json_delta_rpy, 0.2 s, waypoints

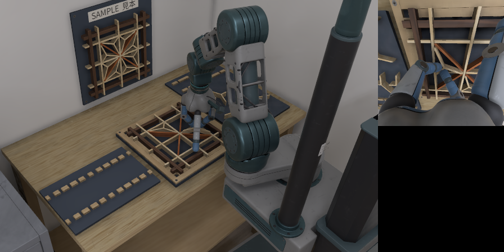R 428 66 849, 7 -6 -100, 64 77 0, 0, tips 0 -10 157, 129 0 133, 0 9 157, -126 0 136. Base. Camera -408 785 1759, 59 -49 -64, -60 -80 5

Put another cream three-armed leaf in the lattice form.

{"arm": {"position": {"x": 2.0, "y": -2.3, "z": -2.3}, "rotation": {"roll": 3.2, "pitch": 1.7, "yaw": 0.0}, "thumb": {"thumb_x": 0.0, "thumb_y": 6.9, "thumb_z": -3.7}, "index": {"index_x": -0.4, "index_y": 0.0, "index_z": 0.5}, "middle": {"middle_x": 0.0, "middle_y": -9.2, "middle_z": -5.1}, "ring": {"ring_x": 0.3, "ring_y": 0.0, "ring_z": 0.4}}, "base": {"forward": 0.1, "left": 0.0, "turn_left": 0.0}}
